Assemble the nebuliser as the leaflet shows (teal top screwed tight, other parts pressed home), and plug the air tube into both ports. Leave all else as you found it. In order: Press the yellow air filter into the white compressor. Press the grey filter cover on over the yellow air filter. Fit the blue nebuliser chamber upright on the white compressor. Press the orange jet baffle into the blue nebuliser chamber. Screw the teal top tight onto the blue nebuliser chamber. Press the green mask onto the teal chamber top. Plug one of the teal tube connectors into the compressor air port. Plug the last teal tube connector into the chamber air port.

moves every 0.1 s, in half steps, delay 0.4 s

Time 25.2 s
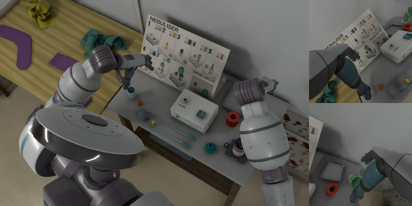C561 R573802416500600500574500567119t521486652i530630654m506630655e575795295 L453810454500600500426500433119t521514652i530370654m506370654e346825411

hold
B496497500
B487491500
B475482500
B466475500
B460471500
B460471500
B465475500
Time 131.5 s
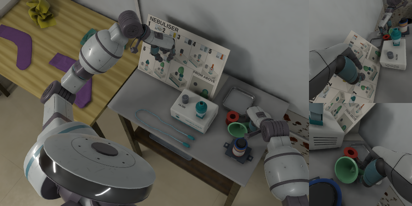C561 R574854411493600503493496600007t521543653i522584654m509555582e585791270 L482803472500600500401500487005t521460653i524424655m509446593e368804427

R492442499506520525500
R486448499506524529500
R484450499508526529500
R484448501510526527500
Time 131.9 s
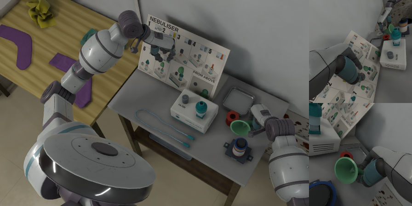C561 R576844409488599505497494600007t521543653i523584654m509556579e587787267 L482803472500600500401500487005t521460653i524424655m509446593e368804427

R484450501508526527500e500502476
R484452501508524529500e500502476
R484450501510524529500
R482450501510524529500
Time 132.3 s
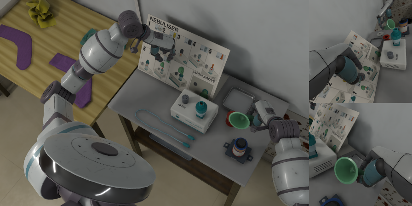C561 R572833409471595514516490598007t521543653i523584654m509556579e588788263 L482803472500600500401500487005t521460653i524424655m509446593e368804427

R482450499508526527500
R482452499508526527500
R482450501508526529500
R480454500508524529500
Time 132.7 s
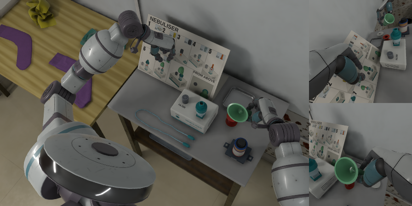C561 R568822410456586526535490593007t521543653i523584654m509556579e587789258 L482803472500600500401500487005t521460653i524424655m509446593e368804427

R480454500510524527500
R474462500512524525500
R468470502512526525500e475538486
R458482503516526523500e463554487
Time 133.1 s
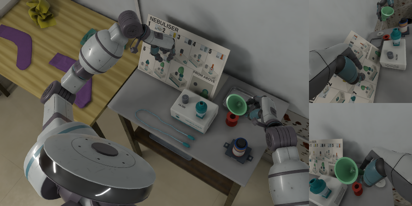C561 R564810411446574540554494584007t521543653i523584654m509556579e585792253 L482803471500600500401500487005t521460653i524424655m509446593e368804427

R452490504518526521500
R446500504521526520500
R443502506523526518500
R441506506523526518500t506535485
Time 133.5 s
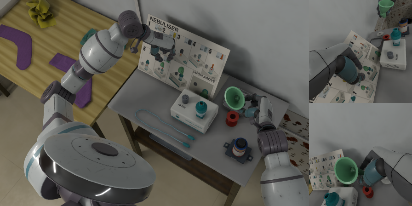C561 R558802411443560556569499573007t521543653i523584654m509556579e582798250 L482803471500600500401500487005t521460653i524424655m509446593e368804427

R439506505523526518500
R439508505523526516500
R439510505525528514500e340608518
R439512507525528514500
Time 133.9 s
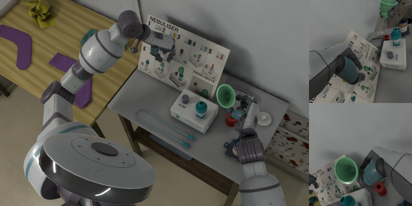C561 R547801413447543573581499559007t521543653i523584654m509556579e568815249 L482803472500600500401500487005t521460653i524424655m509446593e368804427

R439514507525528512500
R437516509527528510500
R439518509527526510500
R443520508523524508500
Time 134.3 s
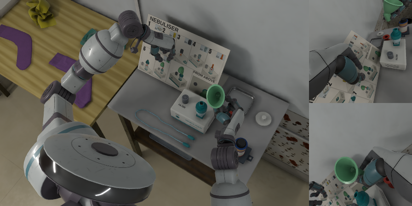C561 R536802414459524588591501542007t522543653i523584654m509556579e541838251 L482803472500600500401500487005t521460653i524424655m509446593e368804427

R453522506519522508500
R469526506514514505500
R486528503
R498520500502502500500
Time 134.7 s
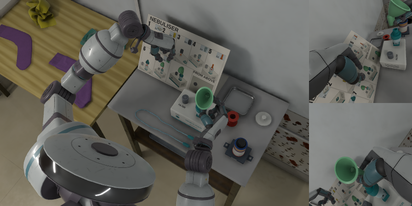C561 R524804416474504597597502526007t522543653i523584654m509556579e498853255 L482803472500600500401500487005t521460653i524424655m509446593e368804427

Re496500498
hold
R498500502
hold
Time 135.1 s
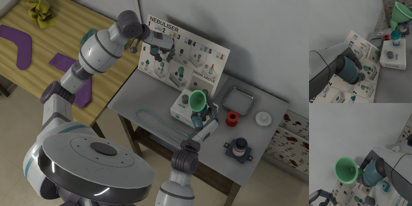C561 R519809417482496598598503518007t522543653i523584654m509556579e469854258 L482803472500600500401500487005t521460653i524424655m509446593e368804427

R496500500
R496504498502502500500
R496508498
R498510498
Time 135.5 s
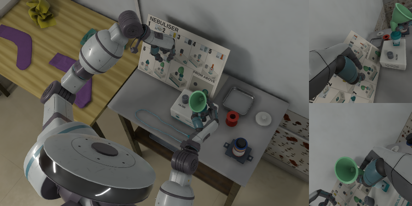C561 R519809417483496598598503517007t522543653i523584654m509556579e468854258 L482803471500600500401500487005t521460653i524424655m509446593e368804427

R500512500
R500512500
R500512500e506500494
R500510502t507534485e510500495
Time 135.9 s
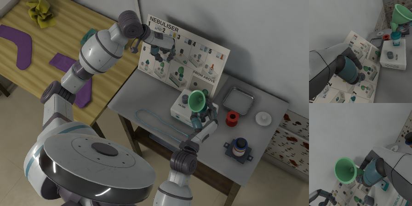C561 R519810416484495599599503517007t522543653i523584655m509556579e465854258 L482803471500600500401500487005t521460653i524424655m509446593e368804427

R500508502
hold
hold
hold
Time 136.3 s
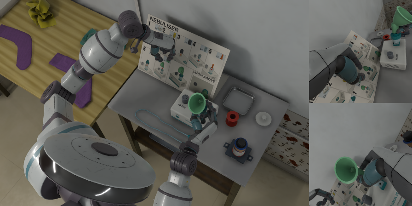C561 R519812416484495599599503516007t522543653i523584655m509556579e465854257 L482803472500600500401500487005t521460653i524424655m509446593e368804427

R500506500
R500512500
R498516500
R498518502
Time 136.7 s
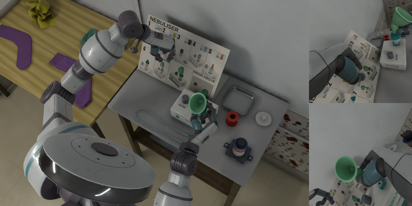C561 R519813416484495599599503516007t524543653i523584655m509556579e466854257 L482803471500600500401500487005t521460653i524424655m509446593e368804427

R500518502t503534485
hold
Rt501535485
hold
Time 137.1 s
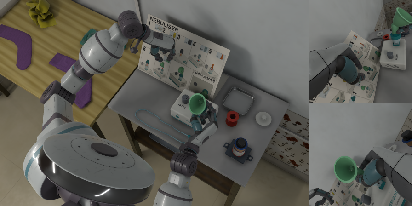C561 R519814416484494598599502516007t525543653i524585655m509556579e465854256 L482803471500600500401500487005t521460653i524424655m509446593e368804427

Rt500527490i503472491
R500508502t500509497i501490498
R500502502t500499500i499500500
R500500502i499500500
Ri499500500
Rt500500499i500501500
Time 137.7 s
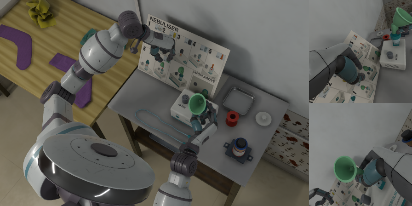C561 R519814416484494598599502516007t525543653i525585655m509556579e464854257 L482803471500600500401500487005t521460653i524424655m509446593e368804427

Rt500498500i500502500
Rt499491500i499506499m500499504
Rt497483500i497509499m500500507
Rt497487500i498506500m500500507
Rt498493500i499502500m500500507
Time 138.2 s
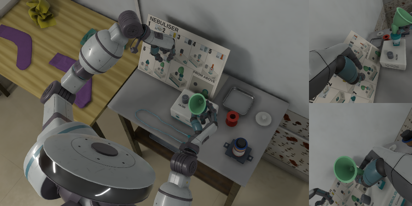C561 R519814416484495599599503516010t525541653i524587655m509556579e465854256 L482803471500600500401500487005t521460653i524424655m509446593e368804427

Ri500498500m500499506
Rt499500500i500497500m499499505
Ri500497500
Ri499497500m500500502
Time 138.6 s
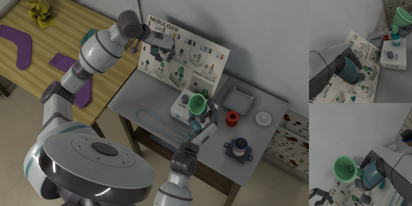C561 R519814416484495599599503517028t523527653i522595654m509555585e465854257 L482803472500600500401500487005t521460653i524424655m509446593e368804427

Ri500498500
hold
R500500498
R503500484
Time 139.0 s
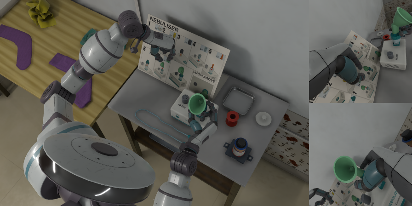C561 R519814416484495599599503517027t522525653i522592655m508554592e465854256 L482803472500600500401500487005t521460653i524424655m509446593e368804427

R506502468
R508504448498500498500
R507504436494498496500e534498428
R503508440489496489500e556496424
R498510454483494483500i500499500
R494510473478494478500t500504500i500495500
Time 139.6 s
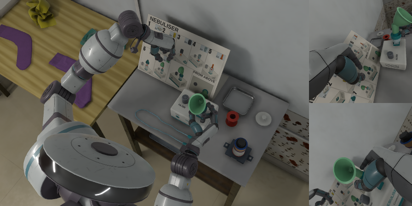C561 R519814413484495599599503516027t522525653i522591655m509554593e465854253 L482803472500600500401500487005t521460653i524424655m509446593e368804427

R489510485474492476500t500508500i501492500
R487512493472492474500t500504500i500496500
R487510493472492472500t500503500i501496500
R487510493472492474500t499503500i500497500e593486489
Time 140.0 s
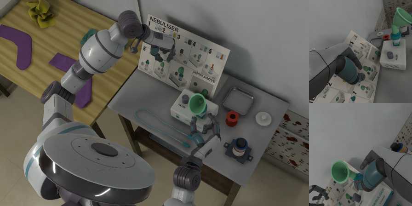C561 R520816401482504598598497519027t522525653i522591655m509554593e475853239 L482803471500600500401500487005t521460653i524424655m509446593e368804427

R487510491472490474500t500503500e595484493 L500500498t500498500i500501500
R487512493472490474500t500501500i500498500e584486500 L503504492500504500500t500495500i500505500
R487512493470492474500t501510498i502490498m500500497e574486508 L507508485502508498500t500495500
R484508495472492474500t500501500i500499500m499500500e567486515 L514510471504516498500t500495500i500505500
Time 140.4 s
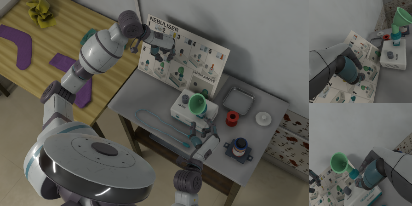C561 R517819399480526594595483525018t522531653i523585655m509554593e491851234 L482803472500600500401500487005t521460653i524424655m509446593e368804427

R486510495472490474500t500505499i500495499m500500499 L519516457506524496500t500495500i501505500
R486514495472490474500t500497501i499505501m500500502 L526522444508530497500t500495500i501505500
R486510497472492474500 L529522438508532495500t500495500i501505500
R484512497472492474500 L529524436508534495500t500497499i500504499m500500499
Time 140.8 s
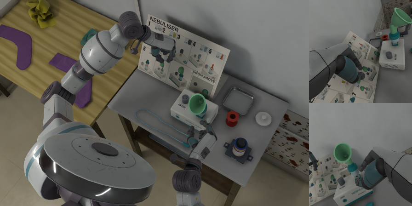C561 R515823397482549586589471535011t522535653i524579654m509554592e508848234 L483804470500600501400500490000t521456653i524427655m509446593e368805427

R484512499470492474500t500498500e543492539 L527524436509534493500t501489496i502512496m500500497
R486512499470492474500 L527524436507536492500t501486495i502514495m500501496
R486512499472492474500 L529524438507536492500t501494499i501505499m500500496e517524487
R486514499472490474500 L529524438507534492500t501497499i501503499m500500496e519524487
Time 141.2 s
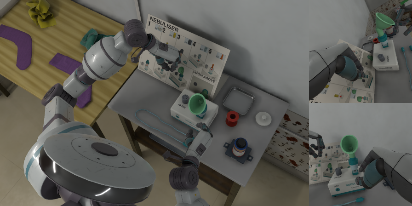C561 R512826395489567573580463547010t522536653i523580654m509554593e518846239 L488808459503600506401503510000t521451654i525432655m509446593e369807425

R486514501472490474500 L529526438507534492500t501497499i501503499m500500496e517522487
R488512501472492474500 L524522444505530492500m500500497e515516489
R486514501472492474500 L520524453502526494500e513516489
R486514501472492474500 L512524471502516496500t500497499
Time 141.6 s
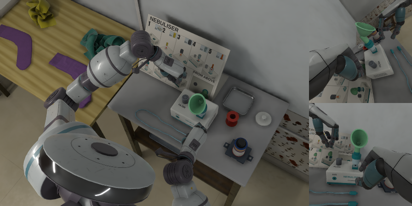C561 R509829394500582558570459559013t522535653i523581655m509554593e525845247 L494813446510599511407506536000t521449653i525434655m509446589e371811422

R486516501470492474500 L507522487500508498500
R488516503470492474500e510494557 L502514496i500503499
R486514503472492474500e512492559 L500506500
R488516503472492474500e508490555 L498502502500500500500
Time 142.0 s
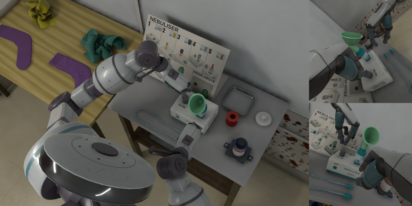C561 R507832393514590541557459571013t522534653i523581655m509554593e530844257 L500818435517598512417508555000t521450653i525434655m509446585e374816420

R488518503472494474500e504492554
R488516503472494474500e504490554
R486518503472492474500
R488518503472492474500 Li501502499
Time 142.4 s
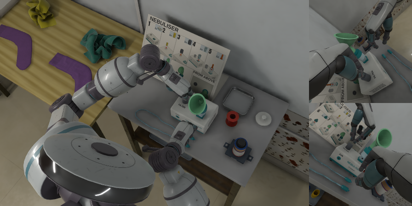C561 R505836393530592523545465582013t522534653i523581655m509554593e532843268 L501821433519598511419509558000t521450653i525434655m509446585e374817419

R488520503472492474500
R488520503472492474500e502488550
R488518503472492476500e502486550 Lt500498499
R490522501476494478500
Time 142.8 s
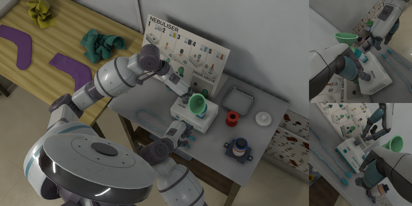C561 R503839393547588507535474590013t522534653i523581655m509554593e532841279 L501821433518598511419508558000t521450653i525434655m509446585e374817419

R492526499481496485500
R494530498489498491500
R498528498
R500520500
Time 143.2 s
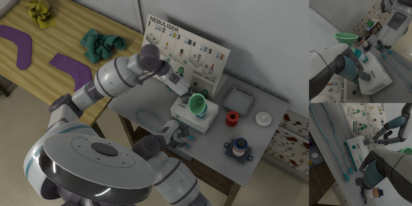C561 R502843392564577494526487596013t522534653i523581655m509554593e533838289 L501821433518598511419508558000t521450653i526433655m509446585e374817419

R500508500
hold
hold
R502512498
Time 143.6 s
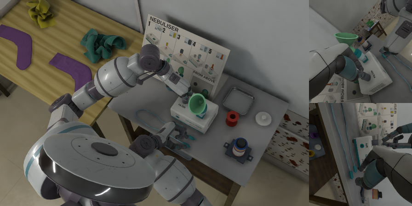C561 R501848392570571488523494597013t522534653i523581655m509554593e531838292 L501821433518598511419508558000t521450653i526433655m509446585e374817419

R504526496
R504534496e507502485 Lt500497499
R502530498
R500520500
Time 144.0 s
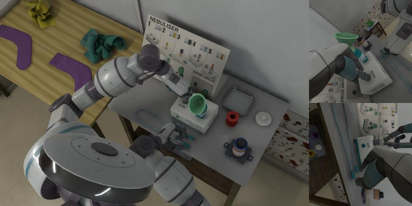C561 R501850392570571488523494597013t522534653i523581655m509554593e531839291 L501821433519598511419508558000t521450653i526433655m509446585e374817419

hold
hold
hold
Rt502501501i500499500 L502500500
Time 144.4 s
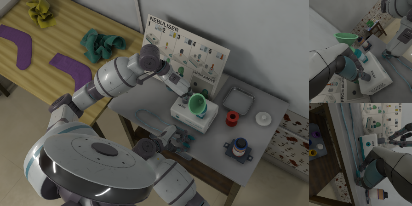C561 R501856392570571488523494597013t521535653i523581655m509554593e532839288 L501821433518598511419508558000t521450653i526433655m509446585e374817419

R502506500
R504508500t502504499i500495499m500500498
R504510500t503509498i501491498m500499496
R504512500t504510498i502491498
R500500500t503507499i501492498m500500496
R500500498i501492498m500500496
Rt502503500m500500496
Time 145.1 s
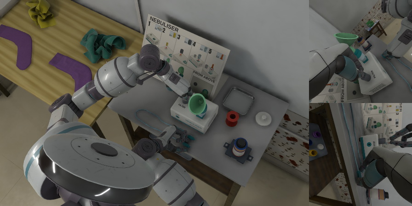C561 R501856392570571488523494597012t518535653i523580655m509554593e531839288 L501821433519598511419508558000t521450653i526433655m509446585e374817419

Rt502504499m500500496
Rt502505499m500500496
Rm500500496
R502502498t501501500i500500501m500500496 Lt500498499
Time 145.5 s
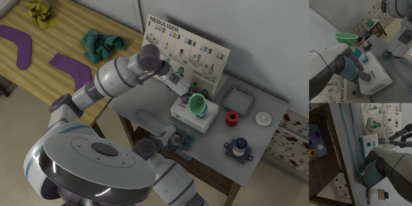C561 R501856392570571488523493597001t520543652i524574653m509554587e531839288 L501821433518598511419508558000t521450653i526433655m509446585e374817419

Ri500499500m500501497
Rt501502500i500498500
Rt501504499i500496499m500501499
Rm500501499
